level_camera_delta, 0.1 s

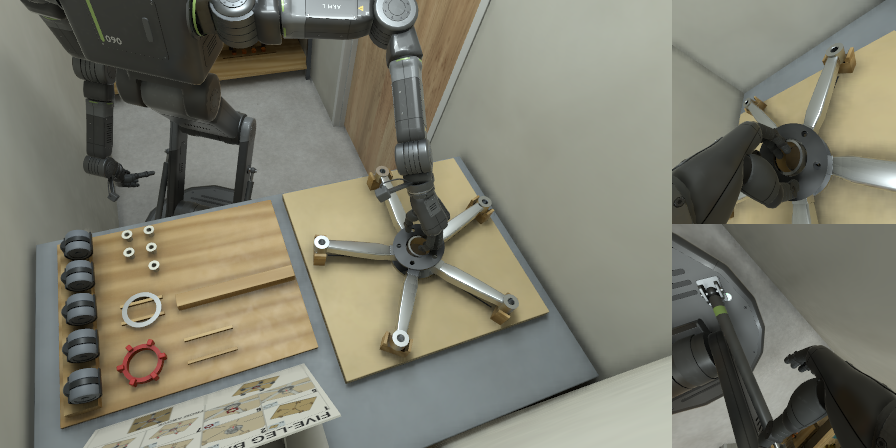R -568 1288 980, 65 54 54, -68 72 10, 96, tips 15 -12 123, 21 106 124, 4 106 125, -12 107 122, -28 104 102. L 290 856 529, -1 100 10, -64 -8 76, 39, tips 15 -20 124, 24 -74 125, 7 -73 125, -10 -41 66, -21 -39 59. Base. Camera 1776, 9 84 54, 99 -11 0

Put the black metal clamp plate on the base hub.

R500500500500500500500t500500500i500500500m500500500r500500500l500500500 L506501498500500500501t499500500i500500500r500500500l500500500 B500500500
